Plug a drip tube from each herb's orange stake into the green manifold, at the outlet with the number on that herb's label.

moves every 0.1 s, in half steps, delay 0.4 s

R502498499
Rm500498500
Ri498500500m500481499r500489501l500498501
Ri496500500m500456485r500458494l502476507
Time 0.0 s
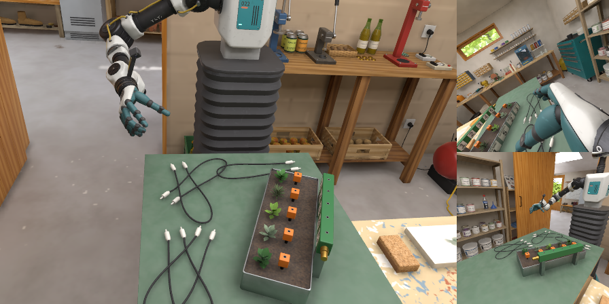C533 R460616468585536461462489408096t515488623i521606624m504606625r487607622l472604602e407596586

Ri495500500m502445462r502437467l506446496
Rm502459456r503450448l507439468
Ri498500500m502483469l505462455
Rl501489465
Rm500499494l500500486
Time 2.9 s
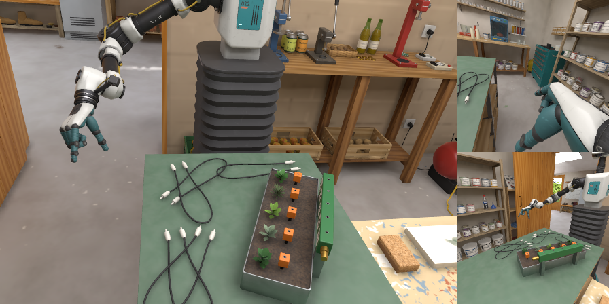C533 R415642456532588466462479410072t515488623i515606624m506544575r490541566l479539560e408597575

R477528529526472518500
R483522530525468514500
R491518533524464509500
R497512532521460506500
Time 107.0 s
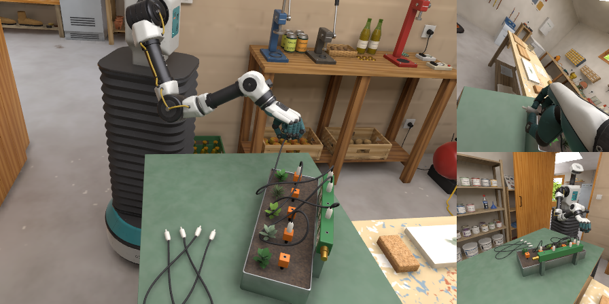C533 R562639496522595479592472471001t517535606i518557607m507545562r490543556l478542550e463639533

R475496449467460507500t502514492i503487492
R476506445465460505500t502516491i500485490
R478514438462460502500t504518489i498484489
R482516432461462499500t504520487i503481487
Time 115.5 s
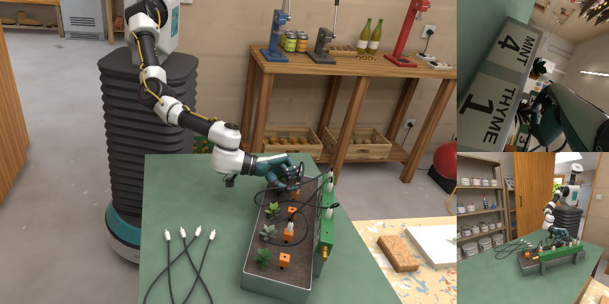C533 R562648443572526435569484570000t513537605i518557608m507545562r490543555l478542550e456619510

R501494504491500508500
hold
hold
R501496504500500500500
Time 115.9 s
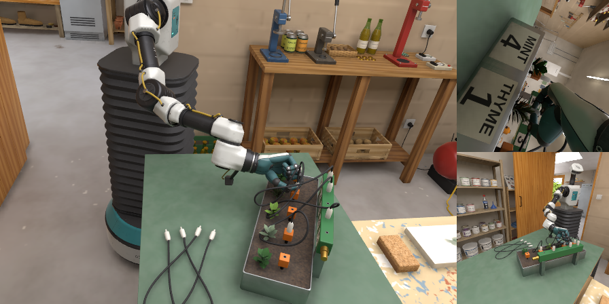C533 R562647443570527434570494571000t515536606i518556608m507545562r490543555l478542550e454620511

hold
Rt502512494i503488494
R499500504t500501500i500499500
Rt500498500i500502500
Rt501496501i500504500
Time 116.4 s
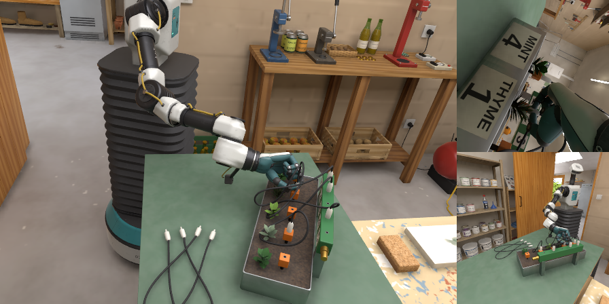C533 R563647443570527433570497572000t516536606i519556608m507545562r490543555l478542550e454620511

Rt501493500i499508499m500499503r500499502l500499501
Rt501492500i499508499m500499506r500498506l501498505
Rt501497500i499505500r500499504l500499504
Rt501501500i500501500m500500506r500497504l501499506
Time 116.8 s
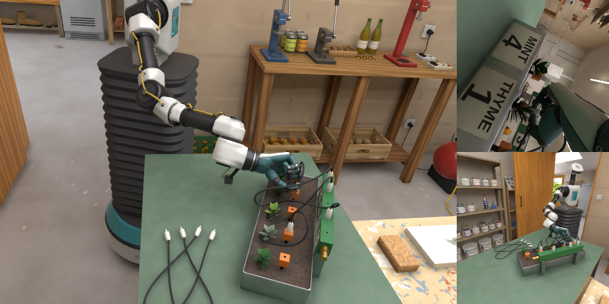C533 R562647444570527433570497572003t515534606i518558608m507545562r490543555l478542550e454620511

Ri500499500m500500506r500499505
Rm500499505l501499504
Rr500501503l500500502
R496494507r500500502l500500501
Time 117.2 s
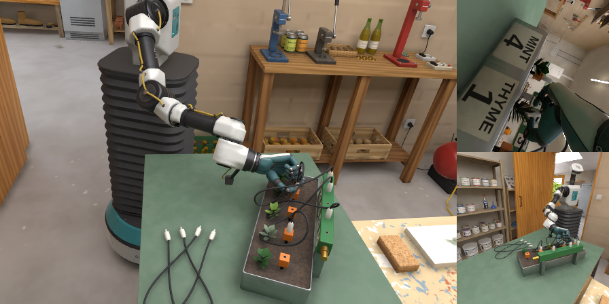C533 R563648443570527433570497572012t517527607i517566608m507544569r490541560l478540555e454621511

R491494510
R483492516
R477488522
R474478524502500501500
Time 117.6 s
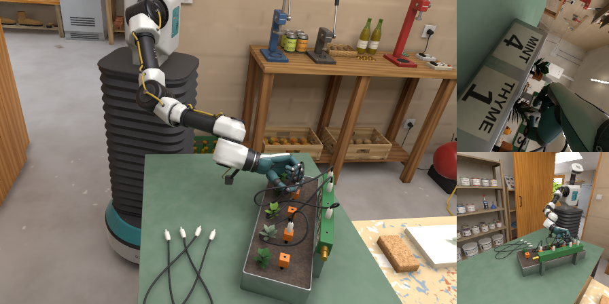C533 R563648444570527433570497572010t517529606i517565608m507543574r490540565l479540559e453621511

R472466517504500501500
R471458514513500506500
R471458514528500512500
R471466513541500516500
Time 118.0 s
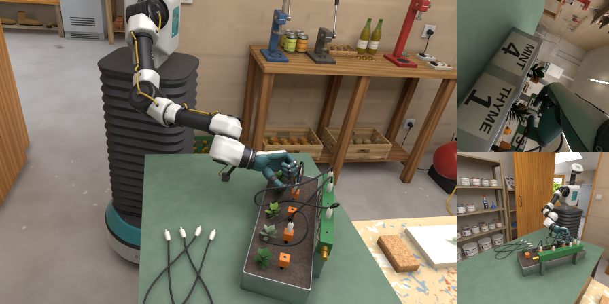C533 R559646447569527433570497572010t517529606i517565608m507543574r490540566l479540559e446622510

R471478506550500521500
R471484506554502524500
R473486507551506525500
R474484511550510529500
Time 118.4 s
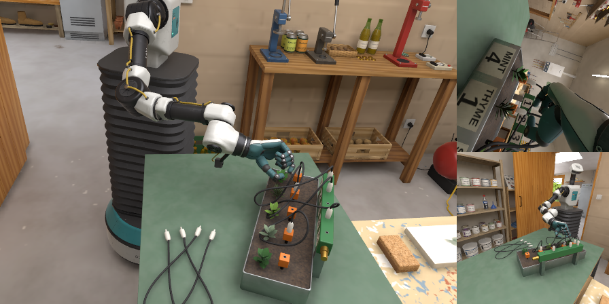C533 R553640449567543439570490570010t517529606i517565608m507543574r490540566l479540559e438616505

R475482516547514530500
R474480519545518532500
R471480521543520531500
R471480523545522532500
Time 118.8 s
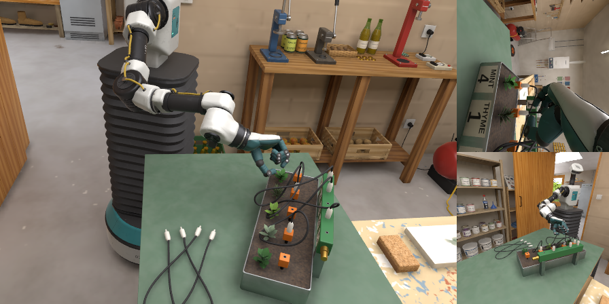C533 R547639451555572458576478562010t517529606i517565608m507543574r490540566l479540559e440611502

R469482522546522530500
R468484524544522529500
R466484524543522531500
R469484522542522529500
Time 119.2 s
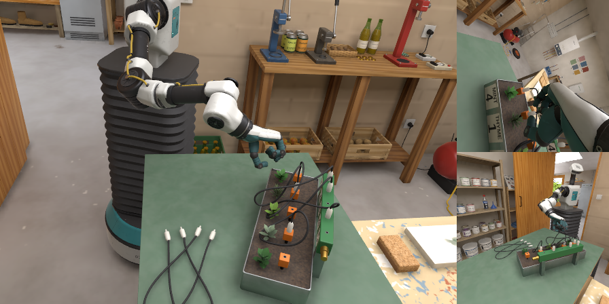C533 R541636455533592478587479544010t517529606i517565608m507543574r490540566l479540559e444608502

R473484521536520525500
R479486517527516520500
R483488514520512516500
R488490511513508512500
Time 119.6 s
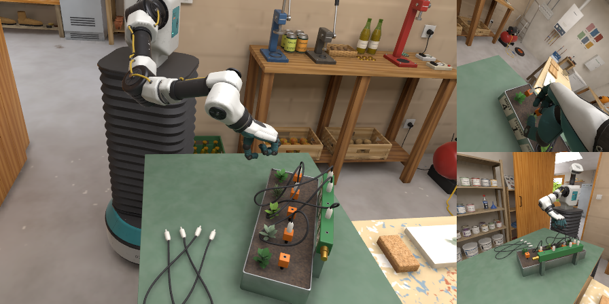C533 R534634460512599504596487525010t517529606i517565608m507543574r490540566l479540559e448606502

hold
hold
hold
B500499499
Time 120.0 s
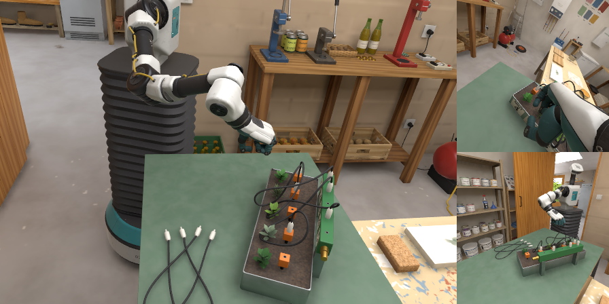C533 R531633463501598519599496514010t517529606i517565608m507543574r490540566l479540559e451605502

B504492491
B510480478
B516466463
B520455452
B522449446
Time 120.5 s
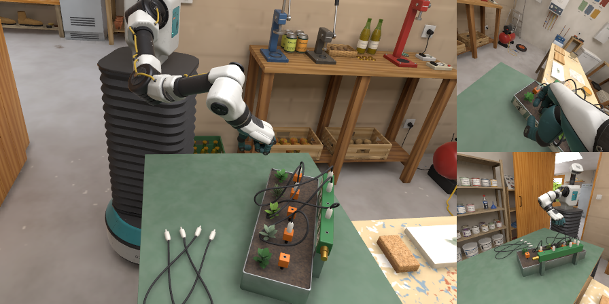C533 R530632463501598519599497514010t517529606i517565608m507543574r490540566l479540559e450605500

B522449446
B520454451
B516464461
B509478476
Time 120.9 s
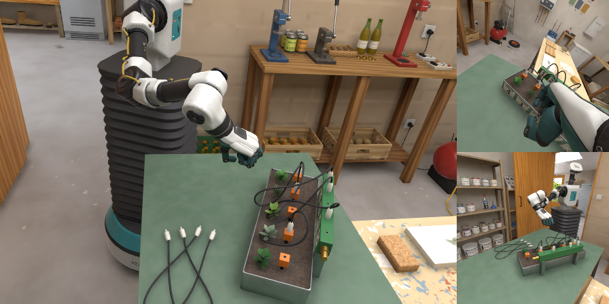C533 R517632441503598519600497504010t517529606i517565608m507543574r490540566l479540559e442605487

hold
hold
hold
hold
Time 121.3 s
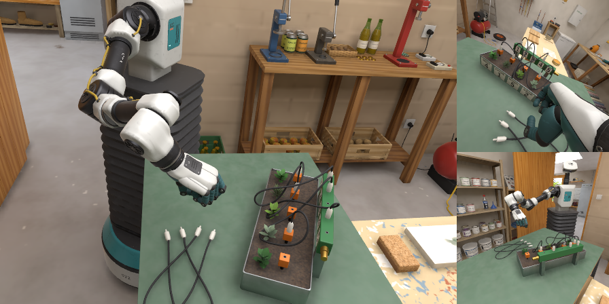C533 R493633406506598519599497489010t517529606i517565608m507543574r490540566l479540559e424605464

hold
hold
hold
hold
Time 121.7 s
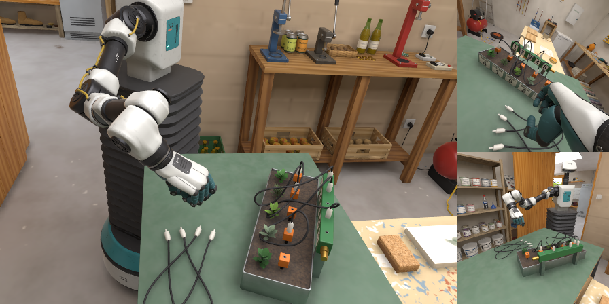C533 R491632408505598518599497488010t517529606i517565608m507543574r490540566l479540559e424605465

hold
R498502506
R499518504e504518499
R499536502e503536497
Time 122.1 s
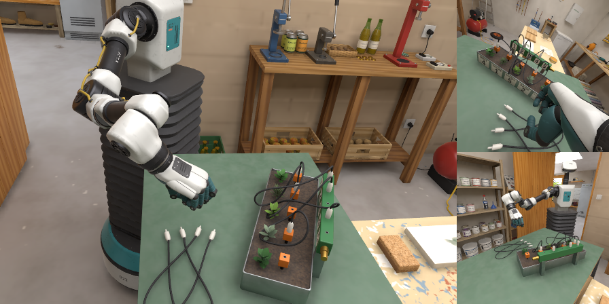C533 R491633406506598519599497488010t517529606i517565608m507543574r490540566l479540559e425605465

R499550502e499550496
R499554502500500500500e497550497
R499548504e497546497
R499540504e495542494
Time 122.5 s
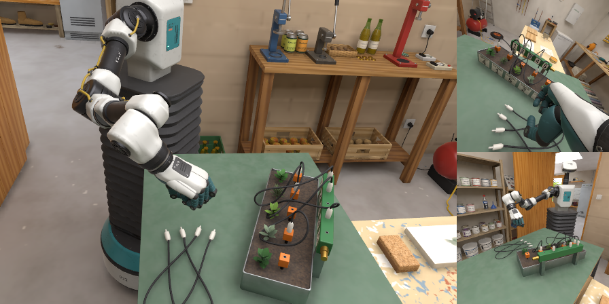C533 R491635406505598519599497488010t517529606i517565608m507543574r490540566l479540559e424608465

R497540503e493542494
R499540504e493542494
R499538504e493540494
R499530504e492536493
